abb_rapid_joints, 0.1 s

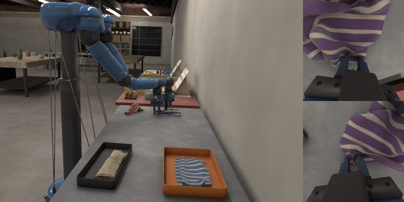R joints -45 37 50 0 -86 -50, 478 178 814, 0 0 -100, 100 9 0, 23. L joints 10 23 73 0 -96 -141, 566 301 814, 0 0 -100, -76 65 0, 27. Torso joints 699. Base. Camera 500 -1744 1342, -3 97 -22, 100 4 4
T_ROB_R: MoveAbsJ [-44.7,36.7,49.7,0.0,-86.4,-50.3], vmax, fine, tool0;
T_ROB_R: g_MoveTo 22.9;
T_ROB_L: MoveAbsJ [10.1,22.7,73.1,0.2,-95.6,-140.7], vmax, fine, tool0;
T_ROB_L: g_MoveTo 26.8;
Set_torso [698.5];
Set_base [0.0,0.0,0.0];

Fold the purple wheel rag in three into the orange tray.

T_ROB_R: MoveAbsJ [-44.6,37.1,48.8,-0.1,-85.9,-50.4], vmax, fine, tool0;
T_ROB_R: g_MoveTo 20.0;
T_ROB_L: MoveAbsJ [9.9,23.1,72.1,-0.1,-95.3,-140.6], vmax, fine, tool0;
T_ROB_L: g_MoveTo 21.7;
Set_base [-0.1,-0.2,0.0];
